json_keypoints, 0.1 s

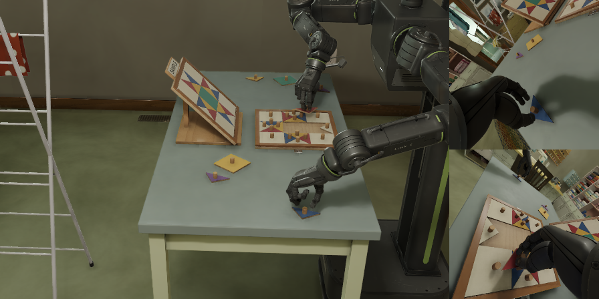R 331 14 59, -1 -2 -100, 53 85 -2, 5, tips 12 31 105, 20 46 105, 6 51 105, -8 34 54, -17 33 49. L 387 542 39, 0 0 -100, -91 41 0, 24, tips 12 -21 104, 20 -58 105, 6 -58 105, -8 -33 56, -18 -33 50. Base. Camera 540 1665 797, 3 -88 -48, -100 -4 0
{"right": {"points": [331.7, 16.5, 179.3, 324.3, 3.0, 59.7, 337.7, 24.6, 59.1], "thumb": [12.5, 30.9, 104.5], "index": [20.3, 46.3, 105.3], "middle": [5.6, 51.5, 105.0], "ring": [-7.9, 33.7, 53.5], "little": [-17.4, 32.6, 48.7]}, "left": {"points": [386.8, 541.7, 159.4, 366.6, 550.7, 39.4, 407.1, 532.4, 39.5], "thumb": [12.1, -21.0, 104.3], "index": [20.4, -58.4, 104.9], "middle": [5.5, -57.7, 105.3], "ring": [-7.9, -33.4, 55.6], "little": [-18.1, -32.6, 50.2]}, "base": [0.0, 0.0, 0.000]}

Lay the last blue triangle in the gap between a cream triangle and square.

{"right": {"points": [304.4, 53.8, 174.1, 297.0, 45.8, 54.1, 311.6, 62.4, 54.1], "thumb": [13.3, 32.9, 104.0], "index": [20.0, 45.3, 105.0], "middle": [5.6, 50.0, 104.4], "ring": [-7.9, 33.7, 53.3], "little": [-18.0, 32.6, 49.1]}, "left": {"points": [386.5, 541.7, 159.4, 366.3, 550.7, 39.4, 407.1, 532.2, 39.5], "thumb": [12.2, -21.1, 104.3], "middle": [5.5, -57.8, 105.3], "ring": [-7.9, -33.3, 55.6], "little": [-18.0, -32.5, 50.2]}, "base": [-0.1, 0.0, 0.000]}
